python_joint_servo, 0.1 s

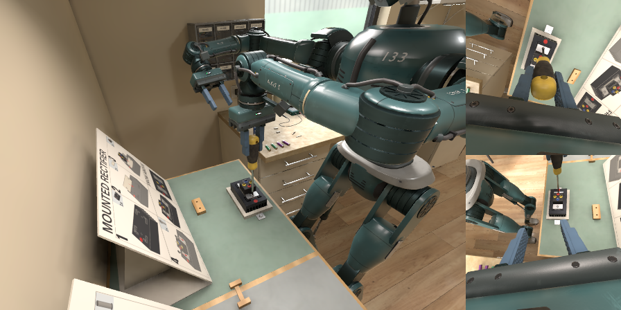R joints 112 72 -112 94 -36 85 -87, 406 -285 265, -19 70 -68, 97 26 -1, 54. L joints 92 6 -85 90 92 -96 3, 408 -54 213, 1 1 -100, 99 15 1, 32. Torso joints 423. Base. Camera 647 416 528, -31 -79 -54, -92 39 -5
right.servo_j([1.957, 1.254, -1.962, 1.637, -0.637, 1.486, -1.516])
right.gripper.move(0.054)
left.servo_j([1.608, 0.100, -1.478, 1.578, 1.603, -1.672, 0.057])
left.gripper.move(0.032)
torso.move(0.423)
base.move(0.000, 0.000, 0.000)

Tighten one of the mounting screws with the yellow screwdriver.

right.servo_j([1.957, 1.254, -1.963, 1.636, -0.637, 1.487, -1.516])
left.servo_j([1.609, 0.100, -1.478, 1.580, 1.598, -1.672, 0.092])
left.gripper.move(0.001)
